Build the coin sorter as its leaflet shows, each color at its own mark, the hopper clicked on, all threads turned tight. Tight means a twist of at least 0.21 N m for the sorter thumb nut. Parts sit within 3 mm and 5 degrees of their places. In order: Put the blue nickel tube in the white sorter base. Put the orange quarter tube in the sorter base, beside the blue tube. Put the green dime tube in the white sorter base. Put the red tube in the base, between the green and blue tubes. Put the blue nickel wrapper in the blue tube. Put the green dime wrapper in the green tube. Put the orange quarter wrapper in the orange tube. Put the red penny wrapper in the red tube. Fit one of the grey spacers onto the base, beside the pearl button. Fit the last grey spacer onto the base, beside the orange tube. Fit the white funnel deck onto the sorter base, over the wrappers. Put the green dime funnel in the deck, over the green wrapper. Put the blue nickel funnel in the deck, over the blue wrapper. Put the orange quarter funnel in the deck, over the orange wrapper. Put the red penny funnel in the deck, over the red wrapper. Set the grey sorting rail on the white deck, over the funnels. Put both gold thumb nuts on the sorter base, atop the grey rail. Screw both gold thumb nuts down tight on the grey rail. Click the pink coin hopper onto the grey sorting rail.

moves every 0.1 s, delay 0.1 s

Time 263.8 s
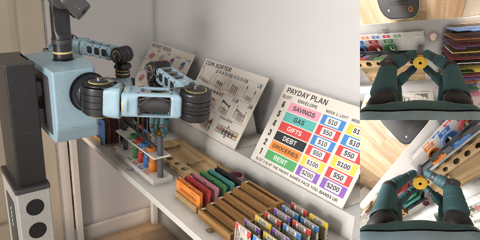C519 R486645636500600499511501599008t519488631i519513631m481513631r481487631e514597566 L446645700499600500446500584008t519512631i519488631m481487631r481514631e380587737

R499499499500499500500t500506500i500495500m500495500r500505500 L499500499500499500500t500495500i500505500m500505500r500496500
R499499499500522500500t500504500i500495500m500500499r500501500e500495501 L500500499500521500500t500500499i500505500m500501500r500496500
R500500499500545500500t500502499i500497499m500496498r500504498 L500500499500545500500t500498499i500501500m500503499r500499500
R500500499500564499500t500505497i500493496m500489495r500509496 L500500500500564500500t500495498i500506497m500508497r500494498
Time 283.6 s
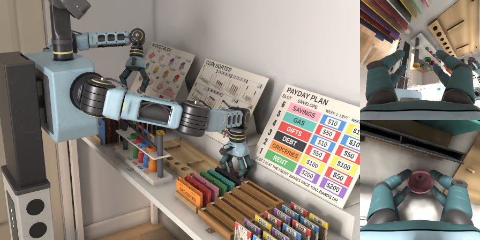C519 R554684633500600499427500568031t521478629i519525630m481528631r481474631e512610571 L454632729494591458599500486059t519538631i519462631m481462631r481537631e382586737

R499492499
hold
hold
hold
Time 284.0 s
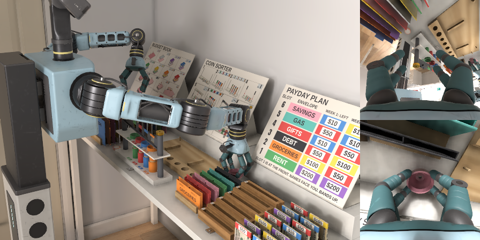C519 R554682633500600500427500568031t521478629i519525630m481528631r481474631e512609570 L454632729494591458599500486059t519538631i519462631m481462631r481537631e382586737

R494491505
R487482512500499500500
R474475524
R463472534500498500500 L499500499
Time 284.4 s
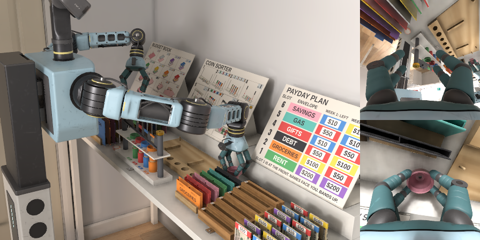C519 R551678636500600500427500568032t521478629i519525630m481528631r481474631e513608571 L454632729494591458599500486059t519538631i519462631m481462631r481537631e382586737

R455471540500498500500
R451471543t497525489i501457475m501454474r501544475
R449470543500498500500i501457475m501454474r501544475
R448470542500498501500i501457476m501455475r501544475
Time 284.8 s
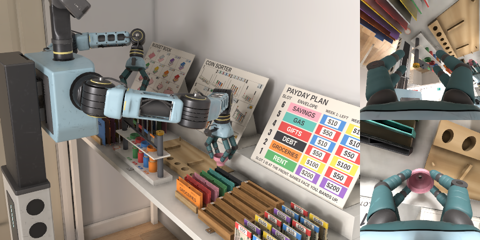C519 R537670648501600499426501567032t520477629i519525630m481528631r481474631e513605576 L454632729494591458599500486059t519538631i519462631m481462631r481537631e382586737

R446470540501497501500i501457475m501455475r501544475
R445470538i501457476m501455475r501544475
R444471536500497501500i501457476m501455475r501544475
R444471535i502457476m502455475r502544475
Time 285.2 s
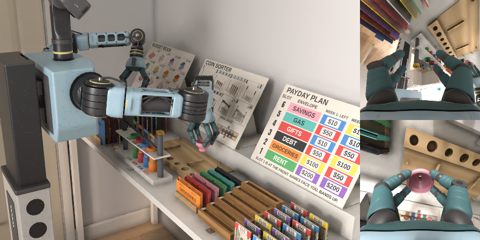C519 R521661660500600500424500565032t520477629i519525630m481528631r481474631e512602584 L454632729494591458599500486059t519538631i519462631m481462631r481537631e382586737

R443471534500498500500i502457476m502455475r502544475
R442471533500498500500t498525490i502457476m502455475r502544475
R441470531501498500500i502457476m502455475r502544475
R439471529501497501500i502457476m502455475r502544475
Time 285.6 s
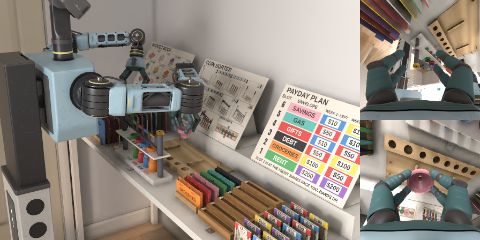C519 R503652671500600499422501563032t520477629i519525630m481528631r481474631e509599594 L454632729494591458599500486059t519538631i519462631m481462631r481537631e382586737

R439470527i502457475m502454474r502544475
R438471526500498500500i502457476m502454474r502544475
R437471524500498500500i502457476m502454474r502544475
R437471523500498500500i502457476m502455475r502544475
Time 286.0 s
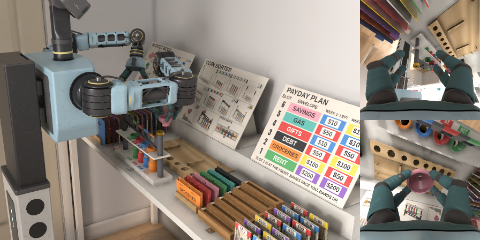C519 R484643679501600499421501561032t520477629i519525630m481528631r481474631e503595605 L454632729494591458599500486059t519538631i519462631m481462631r481537631e382586737

R436471521501497501500i502457476m502455475r502544475
R436471519i502457476m502454474r502544475
R435474517i502457476m502454474r502544475
R438479515500498500500i502457476m502454474r502544475e468480529
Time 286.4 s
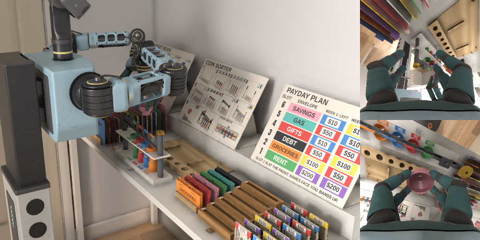C519 R465634686500600500420500560032t520477629i519525630m481528631r481474631e495591616 L454632729494591458599500486059t519538631i519462631m481462631r481537631e382586737

R453494510500498500500i502457476m502455474r502544475e476483520
R472508505i502457476m502455474r502544475e486490511
R488513501i502457476m502454474r502544475
Ri503457476m502455475r503544475
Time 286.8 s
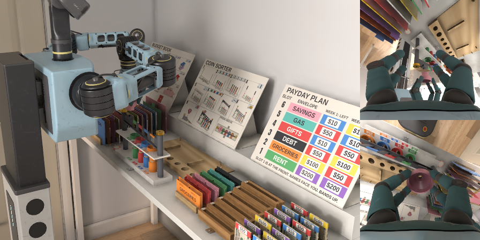C519 R453634689501600499419501558032t520477629i519525630m481528631r481474631e489587621 L454632729494591458599500486059t519538631i519462631m481462631r481537631e382586737

Ri503457476m503455475r503544475
Ri503457476m503455475r503544475
Ri503457476m503455475r503544475
Ri503457476m503455475r503544475
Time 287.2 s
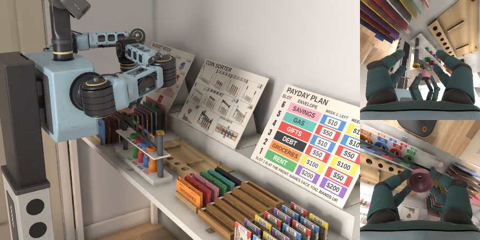C519 R453636689500600500419500558032t520477629i519525630m481528631r481474631e489587621 L454632729494591458599500486059t519538631i519462631m481462631r481537631e382586737

Ri503457475m503455474r503544474
R500502499i503457475m503455474r503544474
R499505499i503457476m503455475r503544475
R499508499i503457476m503455475r503544475
R499509499i503457476m503455475r503544475
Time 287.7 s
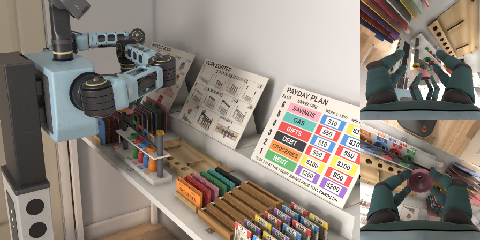C519 R453637689500600500419500558032t520477629i519525630m481528631r481474631e489587621 L454632729494591458599500486059t519538631i519462631m481462631r481537631e382586737

R499508498i503457476m503455475r503544475
R500507498i503457476m503455475r503544475
R500505498i503457476m503455475r503544475
Ri503457476m503455474r503544475
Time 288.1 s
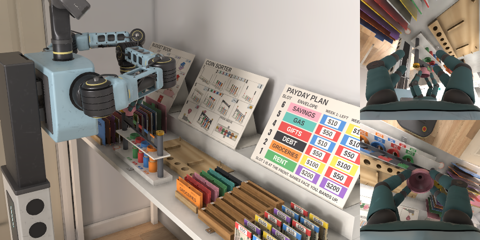C519 R453639689500600500419500558032t520477629i519525630m481528631r481474631e489589621 L454632729494591458599500486059t519538631i519462631m481462631r481537631e382586737

Ri503457476m503455474r503544475
Ri503457476m503455475r503544475
Ri503457476m503455475r503544475
Ri504457476m503455475r504544475
Rt497525490i504457476m504455475r504544475
Ri504457476m504455475r504544475
Ri504457476m504455474r504544475
Ri504457476m504455474r504544475
Ri504457476m504455474r504544475
R500504499i504457476m504455474r504544475
R500507499i504457476m504455474r504544475
R500509499i504457476m504455474r504544475
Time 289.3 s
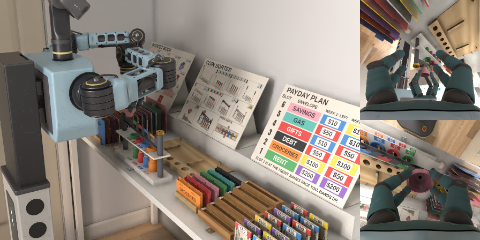C519 R453640689500600500419500558032t520477630i519525630m481528631r481474631e489589621 L454632729494591458599500486059t519538631i519462631m481462631r481537631e382586737

R500511499i504458476m504455474r504544475
R500511499t499527488m500455476
hold
R500506499
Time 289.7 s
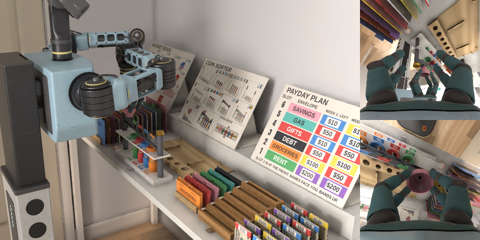C519 R453640689500600500419500558031t521477629i519525630m481527631r481474631e489589621 L454632728494591458599500486059t519538631i519462631m481462631r481537631e382586737

R500502499
R500499499
R500497499
R500496499
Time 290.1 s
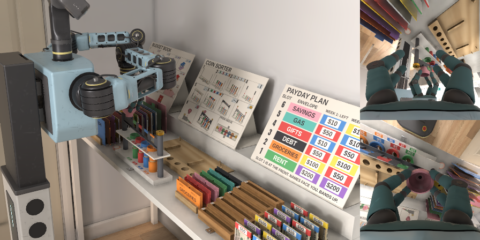C519 R453640689500600500418500558031t521477629i519525630m481527631r481474631e489589621 L454632729494591458599500486059t519538631i519462631m481462631r481537631e382586737

hold
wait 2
Rt499514495i500476491m500475491r500525491
Rt500499500i500500499m500499500r500500499
Rt500498500i500502500m500502500r500498500
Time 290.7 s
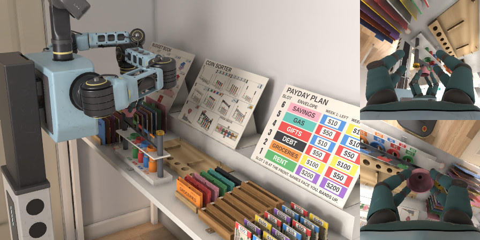C519 R453640689500600500418500558034t521476630i519526630m481528631r481473631e489589621 L454632729494591458599500486059t519538631i519462631m481462631r481537631e382586737

Rt500497500i500503500m500504500r500496500
Rt499492500i500507500m500508500r500493500
Rt499490501i500508500m500508500r500493500
Rt498491501m500503500r500495500
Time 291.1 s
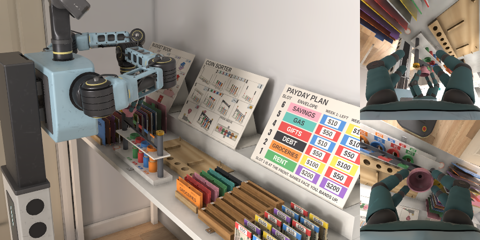C519 R453639689500600500419500558048t521468630i519533631m481535631r481466631e489588621 L454632729494591458599500486059t519538631i519462631m481462631r481537631e382586737

Rt498497501i500503500r500498500
R499497498
R499491498
R500479496
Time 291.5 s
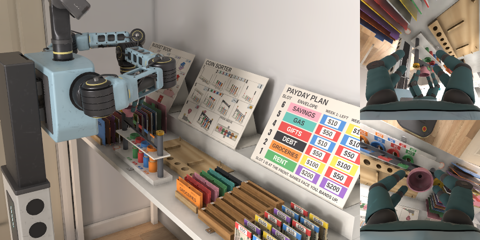C519 R453638689500600500419500558054t519465631i519535631m481536631r481465631e489588621 L454632729494591458599500486059t519538631i519462631m481462631r481537631e382586737

R502465491
R504455479e509475487
R508454463e519467473
R510463455e522465467
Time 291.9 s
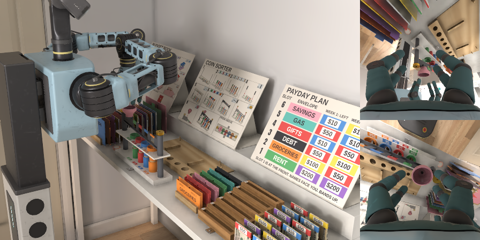C519 R454627684500600500419500558054t519465631i519535631m481536631r481465631e491582618 L454632729494591458599500486059t519538631i519462631m481462631r481537631e382586737

R509477458e520472468
R506489469
R503496482
hold
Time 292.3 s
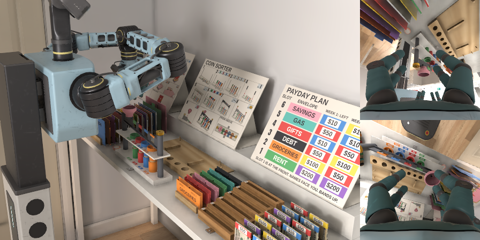C519 R456621674500600501419500558054t519465631i519535631m481536631r481465631e497575609 L454632728494591458599500486059t519538631i519462631m481462631r481537631e382586737

hold
hold
hold
hold
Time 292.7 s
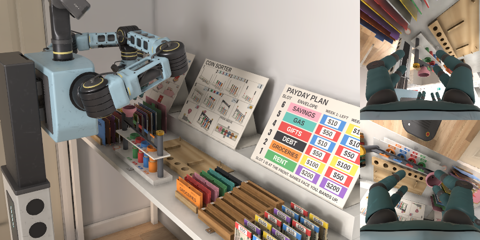C519 R456621673500600500419500558054t519465631i519535631m481536631r481465631e497574609 L454632729494591458599500486059t519538631i519462631m481462631r481537631e382586737

hold
hold
R500500498
hold
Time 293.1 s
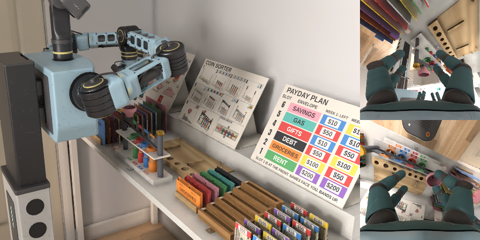C519 R456621673500600500419500558054t519465631i519535631m481536631r481465631e497574609 L454632729494591458599500486059t519538631i519462631m481462631r481537631e382586737

hold
hold
hold
hold
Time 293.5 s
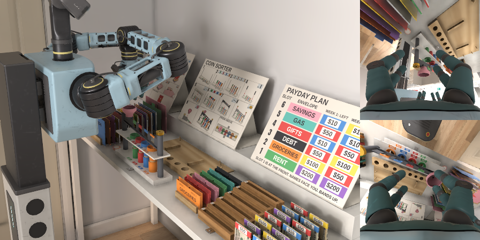C519 R457621673500600500419500558054t519465631i519535631m481536631r481465631e497574609 L454632729494591458599500486059t519538631i519462631m481462631r481537631e382586737

done
